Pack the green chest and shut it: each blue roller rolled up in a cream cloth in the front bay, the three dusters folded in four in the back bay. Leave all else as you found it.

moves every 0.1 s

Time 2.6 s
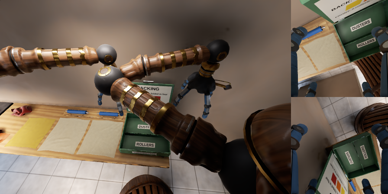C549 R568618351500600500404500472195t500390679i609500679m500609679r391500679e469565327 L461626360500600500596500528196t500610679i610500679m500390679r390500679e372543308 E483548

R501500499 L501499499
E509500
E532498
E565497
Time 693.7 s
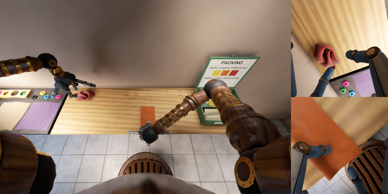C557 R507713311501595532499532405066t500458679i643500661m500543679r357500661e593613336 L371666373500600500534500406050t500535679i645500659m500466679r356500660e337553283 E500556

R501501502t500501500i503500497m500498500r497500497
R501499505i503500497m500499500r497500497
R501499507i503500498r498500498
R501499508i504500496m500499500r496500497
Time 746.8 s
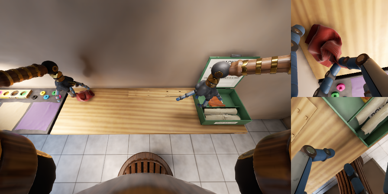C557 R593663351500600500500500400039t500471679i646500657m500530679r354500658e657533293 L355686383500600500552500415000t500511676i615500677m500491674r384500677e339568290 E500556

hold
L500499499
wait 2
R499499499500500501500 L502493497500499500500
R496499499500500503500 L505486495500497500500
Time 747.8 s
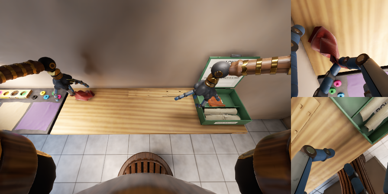C557 R589662351495600500500500400039t500471679i646500657m500530679r354500658e658535292 L358676380500600500557500418000t500511676i615500677m500491674r384500677e338560287 E500556

R488499499500500504500 L514473491500497499500e498488495
R488499499500500503500 L514473490500497500500
R488499499500500503500 L516473490500497500500
R487498499500500503500 L516473490499497500500
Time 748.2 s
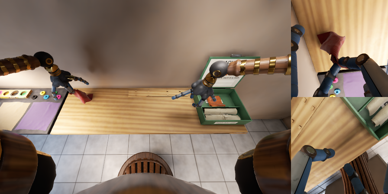C557 R583662351490600500500500400039t500471679i646500657m500530679r354500658e658537293 L365665376500600501561501420000t500511676i615500677m500491674r384500677e337553283 E500556

R487499499500500503500 L517474489499497499500
R487498499501500504500 L518476490500497499500
R486498499501500506500 L519478490500496500500
R486499499500500508500m500499500 L520478489499495500500
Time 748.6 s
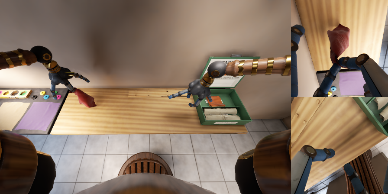C557 R577661351484599500500500400039t500471679i646500657m500530679r354500658e658539293 L372654372500600501565501424000t500511676i615500677m500491674r384500677e337545280 E500556

R486499500500500509500 L522477489499495499500
R485499501500500509500 L524477489500496499500
R484499501500500509500 L526477488500496500500
R484499501500500509500m500499500 L528478488500495500500
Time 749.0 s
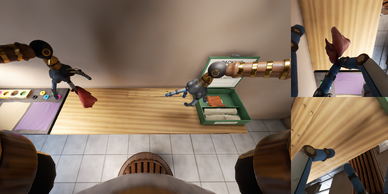C557 R569661352471596500500500400039t500471679i646500657m500529679r354500658e660546291 L382645367500600501570500429000t500511676i615500677m500491674r384500677e337537279 E500556

R483499500500500509500t500503499i497500502m500495498r501500501 L529479488499495500500
R482499501500500509500t500501500i499500500m500499500r500500499 L530479488499495499500
R482499501500501509500 L531480489500495499500
R482499501501501509500i502500499 L531482489500495499500
